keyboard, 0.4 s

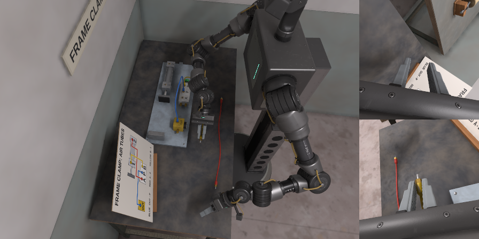R 116 1232 660, -8 70 -71, -98 6 18, 13. L 120 1250 278, -70 66 -26, -56 -74 -38, 34. Base. Camera 1389, 0 85 53, 100 0 0

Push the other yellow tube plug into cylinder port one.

R> a14 r95 w53 k2 e10 l13 x13
